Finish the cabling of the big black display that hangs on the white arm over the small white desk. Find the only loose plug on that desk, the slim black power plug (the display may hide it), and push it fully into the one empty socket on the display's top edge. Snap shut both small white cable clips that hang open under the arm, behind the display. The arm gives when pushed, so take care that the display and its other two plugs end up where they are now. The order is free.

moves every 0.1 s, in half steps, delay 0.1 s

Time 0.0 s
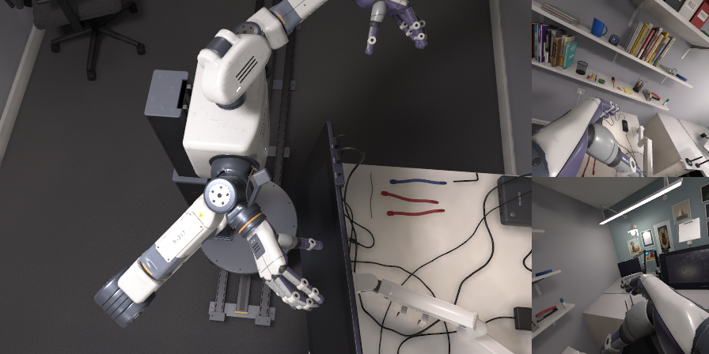C567 R514729298585546476492465407096t515488623i521606624m504606625r487607622l472604602e416758292 L563724420511547412401498486096t515512623i521394624m504394625r487393622l472396602e547760515

hold
Lt507496501i500497499m500499500
Lt537474501i501491496m500491499r500496499
Lt558443487i503475486m500478495r499487495l497496497
Lt552417467i505469479m500461482r497472485l494491493
Lt512410453i505469475m500464479r495469480l490484486
Lt487436463i503483483m500480487l491484485
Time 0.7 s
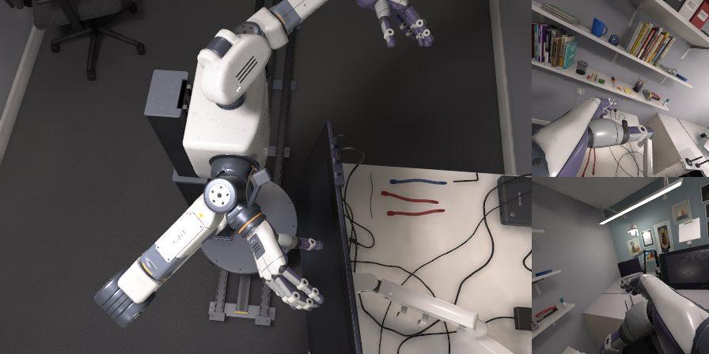C567 R514729298585546476492465407096t515488623i521606624m504606625r487607622l472604602e416758292 L563724420511547412401497486076t573463613i524373613m504371620r486380616l470394601e547760515

Li501496495m501493494r498491492l494492492
Li500503502m501500499l497497496
Li499520512m500511507r501505504l499500500
Lt501502502i498541511m500535514r502523513l501508504
Lt501503503i497552501m500552509r503546512l504527508
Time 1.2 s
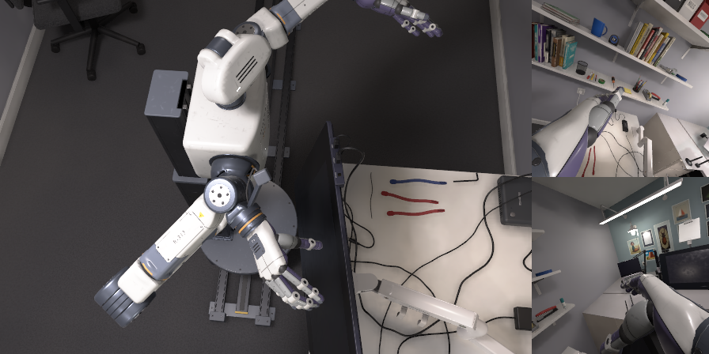C567 R514729298585546476492465407096t515488623i521606624m504606625r487607622l472604602e416758292 L563724420511547412401498486026t560399576i526364606m505353607r483359602l462383592e547760515

Lt502503502i498539492m500550498r503551503l506542502
Lt504503501m500530494r502538494l505536496
Li500506496
Lt502502501m500505498
Lr500503498l501504497
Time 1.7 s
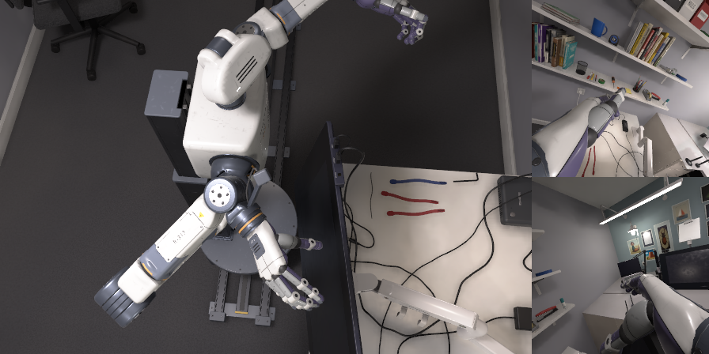C567 R514729298585546476492465407096t515488623i521606624m504606625r487607622l472604602e416758292 L563724420511547412401497486000t564403579i523419605m504413613r487418608l468428594e547760515

Lt500501501r500502498e505504494
Ll500502498e516512481
Le525520470
L511518512492498503500e518544487
L528556539480494509500
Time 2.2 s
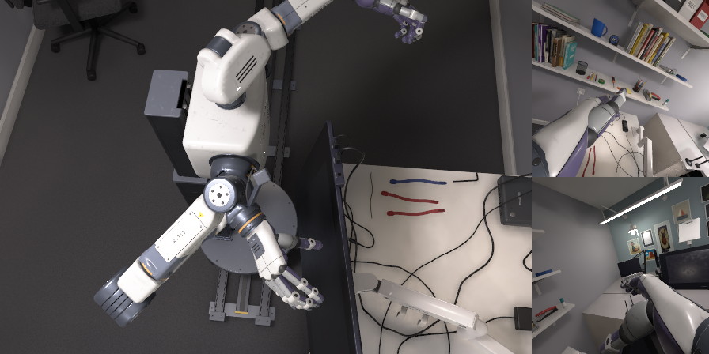C567 R514729298585546476492465407096t515488623i521606624m504606625r487607622l472604602e416758292 L563724420511547412401498486000t564404580i523419605m504416611r487421606l469431591e550762512

L543588565467490516500
L548602579462488519500
L550602578462488519500
L547598570464490518500
L544594562464490518500
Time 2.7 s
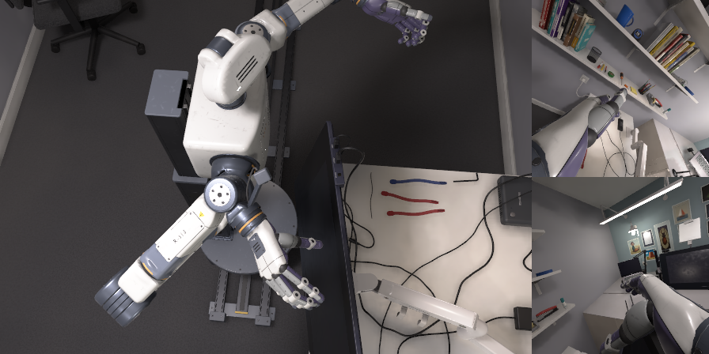C567 R514729298585546476492465407096t515488623i521606624m504606625r487607622l472604602e416758292 L572742433514525404404482481000t564404580i523419605m504416611r487421606l469431591e540790527

L541590559465490517500
L540588560467490516500e397582538
L541590562467490516500e403582522
L544592562465490517500e411584506
L545594561465490517500e421590489
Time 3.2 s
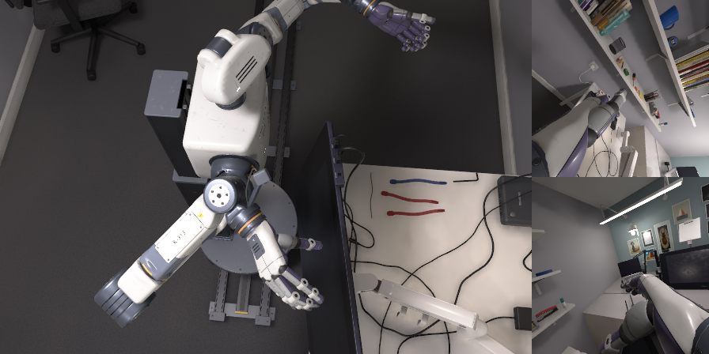C567 R514729298585546476492465407096t515488623i521606624m504606625r487607622l472604602e416758292 L583763448520498402409463482000t564404580i523419605m504416611r487421606l469431591e515812539

L546600565464488518500e426594474
L548602569462488519500e430592463
L547604570461488520500
L548604569461488520500
L548604569461488520500
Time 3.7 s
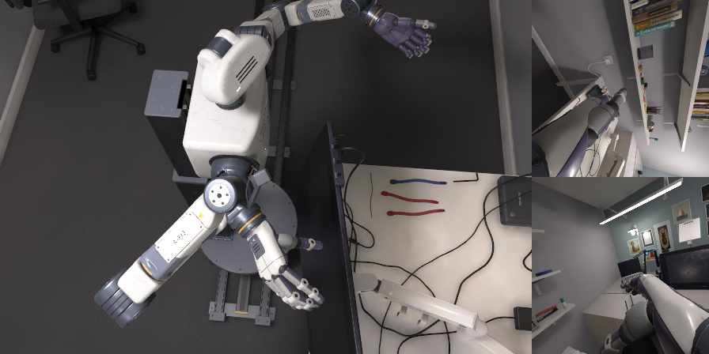C567 R514729298585546476492465407096t515488623i521606624m504606625r487607622l472604602e416758292 L594785465531472409417445488000t564404580i523419605m504416611r487421606l469431591e497834533

L547602567462488519500
L548602569462488519500
L548602569462488519500
L547600567459488519500
L546600565459488519500
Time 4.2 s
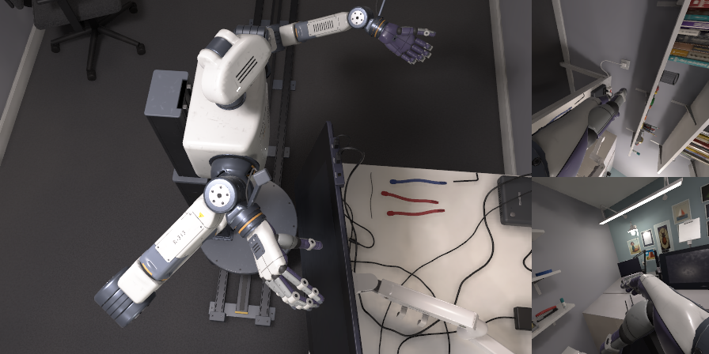C567 R514729298585546476492465407096t515488623i521606624m504606625r487607622l472604602e416758292 L607810483546451426428430501000t564404580i523419605m504416611r487421606l469431591e490848521

L548598564462488519500
L549598566462488519500
L547596567462488519500
L537580552469490515500
L520542528482494510500
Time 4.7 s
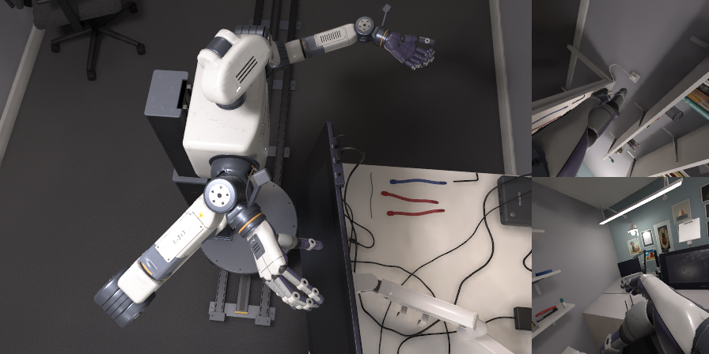C567 R514729298585546476492465407096t515488623i521606624m504606625r487607622l472604602e416758292 L619834500561439449439423520000t564404580i523419605m504416611r487421606l469431591e494855509

hold
L500498500
hold
E502499
E517490
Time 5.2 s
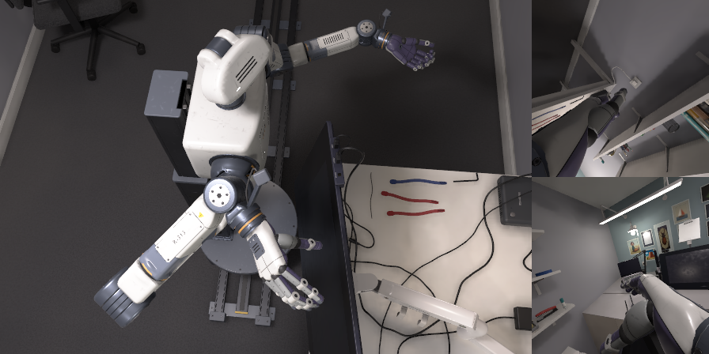C567 R514729298585546476492465407096t515488623i521606624m504606625r487607622l472604602e416758292 L621839504564438456441423524000t564404580i523419605m504416611r487421606l469431591e496856507

E546475
E581455
E612439
E630429
E632428
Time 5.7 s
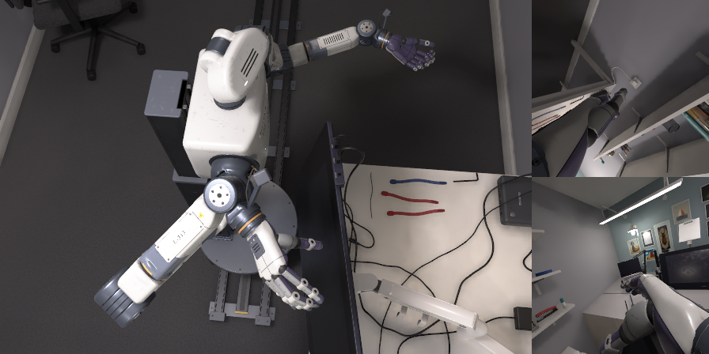C567 R514729298585546476492465407096t515488623i521606624m504606625r487607622l472604602e416758292 L622839503564438456442423524000t564404580i523419605m504416611r487421606l469431591e496855507

E616436
E586453
hold
hold
hold
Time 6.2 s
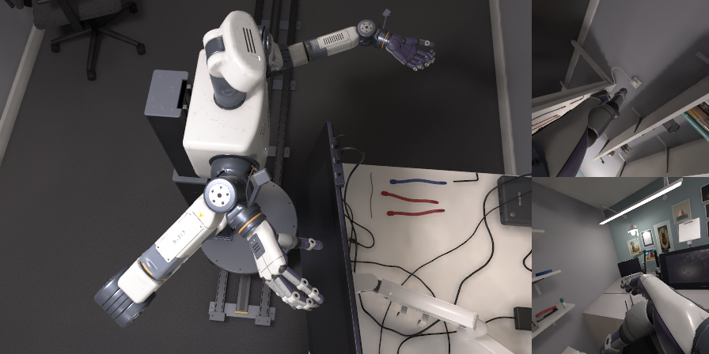C567 R514729298585546476492465407096t515488623i521606624m504606625r487607622l472604602e416758292 L622839504564438456442423524000t564404580i523419605m504416611r487421606l469431591e496855507

hold
hold
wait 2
B500500499
B500502494
B500504485
